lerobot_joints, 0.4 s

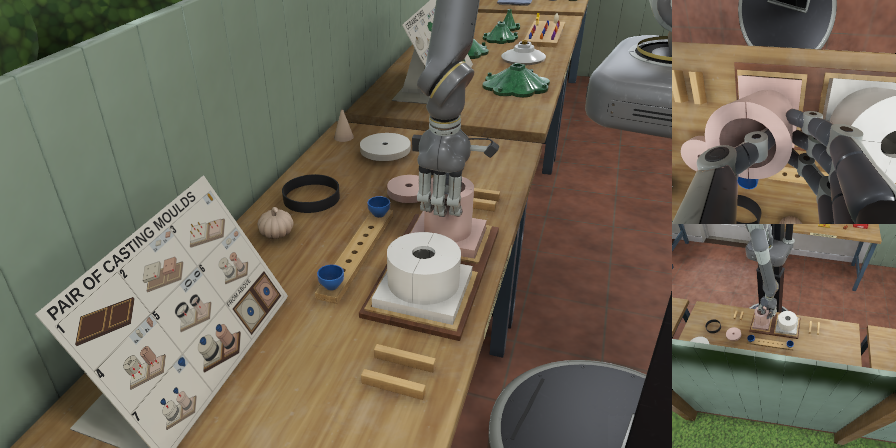R joints -15 46 16 128 -68 21 -20, 404 170 955, 2 -9 -100, -21 97 -9, 17, tips 0 -21 176, 30 10 178, 0 19 178, -30 10 178. Torso joints 981. Base. Camera -64 1173 1619, 51 -67 -54, -82 -57 -7
{"j1.pos": -15.0, "j2.pos": 45.9, "j3.pos": 15.6, "j4.pos": 127.8, "j5.pos": -68.0, "j6.pos": 21.4, "j7.pos": -20.1, "grip.pos": 11, "thumb_x.pos": 0.0, "thumb_y.pos": -20.7, "thumb_z.pos": 175.7, "index_x.pos": 30.3, "index_y.pos": 10.5, "index_z.pos": 178.0, "middle_x.pos": 0.0, "middle_y.pos": 19.5, "middle_z.pos": 177.7, "ring_x.pos": -30.3, "ring_y.pos": 10.3, "ring_z.pos": 178.2, "t1.pos": 980.5, "forward.pos": 0.0, "left.pos": 0.0, "turn_left.pos": 0.0}

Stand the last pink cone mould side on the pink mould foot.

{"j1.pos": -15.1, "j2.pos": 46.1, "j3.pos": 15.5, "j4.pos": 127.7, "j5.pos": -68.1, "j6.pos": 21.3, "j7.pos": -20.0, "grip.pos": 17, "thumb_x.pos": 0.0, "thumb_y.pos": -25.6, "thumb_z.pos": 176.0, "index_x.pos": 30.3, "index_y.pos": 15.2, "index_z.pos": 178.3, "middle_x.pos": 0.0, "middle_y.pos": 24.3, "middle_z.pos": 178.0, "ring_x.pos": -30.3, "ring_y.pos": 15.1, "ring_z.pos": 178.6, "t1.pos": 980.2, "forward.pos": 0.0, "left.pos": 0.0, "turn_left.pos": 0.0}
